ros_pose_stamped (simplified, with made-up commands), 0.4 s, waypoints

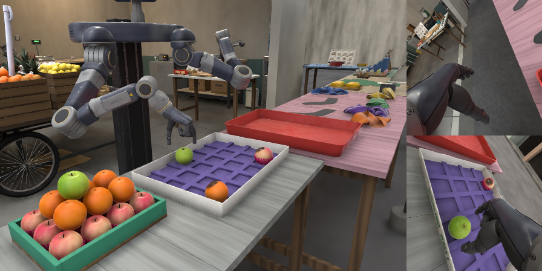R 430 -78 903, 0 0 -100, 55 83 0, 54, tips 15 0 125, 15 94 126, 6 44 74, -10 40 66, -22 39 59. L 43 578 1068, 0 0 -100, 50 -87 1, 96, tips 15 12 123, 21 -106 124, 4 -106 125, -13 -107 122, -28 -104 102. Base. Camera 1243 -681 1257, -72 62 -31, 66 75 -1
right_pose: {position: {x: 0.4296, y: -0.0784, z: 0.9029}, orientation: {x: -0.288, y: -0.958, z: 0.001, w: 0.001}}
right_gripper: {position: 0.0535}
right_thumb: {thumb_x: 0.0149, thumb_y: 0.0003, thumb_z: 0.1246}
right_index: {index_x: 0.0146, index_y: 0.0940, index_z: 0.1256}
right_middle: {middle_x: 0.0063, middle_y: 0.0436, middle_z: 0.0742}
right_ring: {ring_x: -0.0102, ring_y: 0.0403, ring_z: 0.0660}
right_little: {little_x: -0.0216, little_y: 0.0392, little_z: 0.0593}
left_pose: {position: {x: 0.0432, y: 0.5782, z: 1.0684}, orientation: {x: 0.966, y: 0.257, z: 0.001, w: 0.003}}
left_gripper: {position: 0.0960}
left_thumb: {thumb_x: 0.0151, thumb_y: 0.0120, thumb_z: 0.1231}
left_index: {index_x: 0.0211, index_y: -0.1057, index_z: 0.1242}
left_middle: {middle_x: 0.0040, middle_y: -0.1062, middle_z: 0.1253}
left_ring: {ring_x: -0.0125, ring_y: -0.1069, ring_z: 0.1215}
left_little: {little_x: -0.0281, little_y: -0.1044, little_z: 0.1022}
base: {forward: 0.0000, left: 0.0000, turn_left: 0.000}

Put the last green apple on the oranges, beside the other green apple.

right_pose: {position: {x: 0.4252, y: -0.0659, z: 0.9006}, orientation: {x: -0.281, y: -0.960, z: -0.001, w: -0.001}}
right_gripper: {position: 0.0537}
right_thumb: {thumb_x: 0.0149, thumb_y: 0.0000, thumb_z: 0.1246}
right_index: {index_x: 0.0147, index_y: 0.0936, index_z: 0.1256}
right_middle: {middle_x: 0.0063, middle_y: 0.0437, middle_z: 0.0743}
right_ring: {ring_x: -0.0102, ring_y: 0.0403, ring_z: 0.0658}
right_little: {little_x: -0.0213, little_y: 0.0392, little_z: 0.0593}
left_pose: {position: {x: 0.0431, y: 0.5780, z: 1.0685}, orientation: {x: 0.966, y: 0.257, z: 0.001, w: 0.003}}
base: {forward: -0.0002, left: -0.0001, turn_left: 0.000}
